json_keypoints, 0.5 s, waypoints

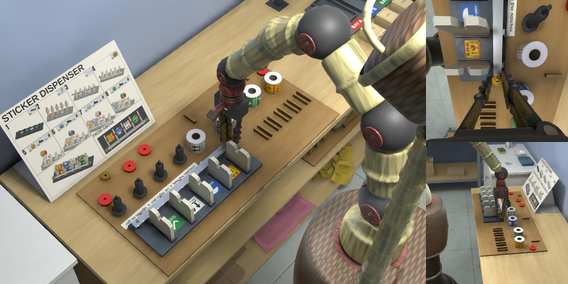R 546 -109 73, 0 0 -100, 100 -5 0, 25. Base. Camera -101 821 1492, 38 -49 -79, -80 -60 -1
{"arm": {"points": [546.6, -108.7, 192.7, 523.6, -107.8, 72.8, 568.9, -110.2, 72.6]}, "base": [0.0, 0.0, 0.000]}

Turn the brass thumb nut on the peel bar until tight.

{"arm": {"points": [547.5, -108.7, 192.4, 517.4, -104.5, 72.4, 577.0, -114.1, 72.3]}}
